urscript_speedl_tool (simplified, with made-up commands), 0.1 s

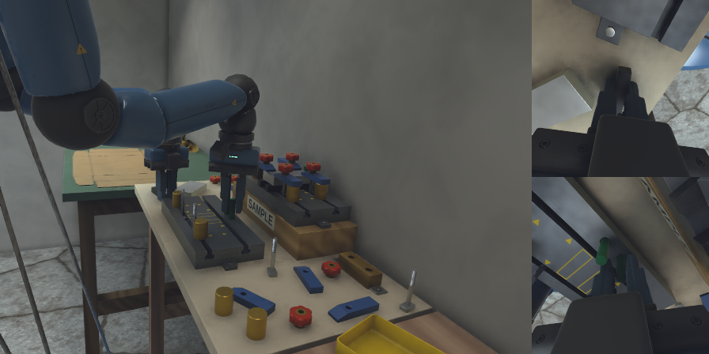R -46 271 740, 0 100 0, 100 0 -7, 18. L -222 318 903, 0 100 0, -79 -1 -61, 13. Base. Camera 1046, 2 27 96, 100 -8 0

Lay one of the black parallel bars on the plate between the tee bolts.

right: speedl(in_tool([-0.001, -0.001, -0.018, 0.00, 0.00, 0.00]), a=5)
right: rq_move(188)
left: speedl(in_tool([0.000, 0.001, -0.019, 0.00, 0.00, 0.00]), a=5)
left: rq_move(255)
set_base([0.000, 0.000, 0.00])
